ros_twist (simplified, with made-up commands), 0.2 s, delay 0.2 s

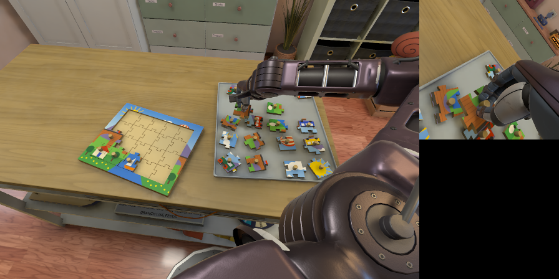R 417 -375 81, -1 -2 -100, 92 -39 0, 5, tips 12 29 105, 19 47 105, 5 47 105, -8 35 50, -18 34 45. Base. Head -34 55. Camera 109 -44 534, 47 -32 -82, -57 -82 0

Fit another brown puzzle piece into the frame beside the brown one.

twist: {linear: {x: 0.064, y: 0.173, z: 0.000}, angular: {x: -0.01, y: 0.00, z: 0.74}}
gripper: {position: 0.000}
thumb: {thumb_x: 0.000, thumb_y: 0.000, thumb_z: 0.000}
index: {index_x: 0.000, index_y: 0.000, index_z: 0.000}
middle: {middle_x: 0.000, middle_y: 0.000, middle_z: 0.000}
ring: {ring_x: 0.000, ring_y: 0.000, ring_z: 0.000}
little: {little_x: 0.000, little_y: 0.000, little_z: 0.000}
cmd_vel: {linear: {x: 0.000, y: 0.000}, angular: {z: 0.00}}
head: {pan: 0.00, tilt: 0.00}
